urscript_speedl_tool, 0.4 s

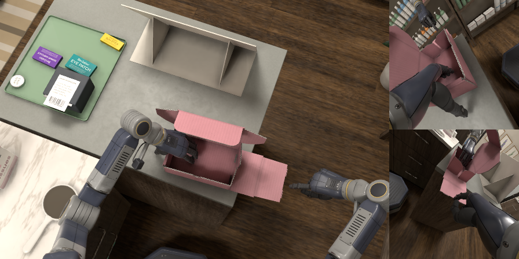R 371 1186 218, -8 100 5, -89 -9 44, 0, tips 32 78 94, 29 110 121, 5 40 64, -10 38 58, -22 38 54. L -59 1191 336, -5 100 4, -98 -6 21, 96, tips 15 12 123, 21 -106 124, 4 -107 125, -12 -106 122, -28 -105 102. Base. Camera 2096, 0 94 34, 100 0 0

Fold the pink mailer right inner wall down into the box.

speedl(in_tool([-0.005, 0.001, 0.002, 0.00, 0.00, 0.00]), a=5) # right
rq_move(255) # right
set_thumb([0.000, 0.000, 0.000]) # right
set_index([0.000, 0.000, 0.000]) # right
set_middle([0.000, 0.000, 0.000]) # right
set_ring([0.000, 0.000, 0.000]) # right
set_little([0.000, 0.000, 0.000]) # right
speedl(in_tool([0.000, 0.000, 0.000, 0.00, 0.00, 0.00]), a=5) # left
rq_move(0) # left
set_thumb([0.000, 0.000, 0.000]) # left
set_index([0.000, 0.000, 0.000]) # left
set_middle([0.000, 0.000, 0.000]) # left
set_ring([0.000, 0.000, 0.000]) # left
set_little([0.000, 0.000, 0.000]) # left
set_base([0.000, 0.000, 0.000])
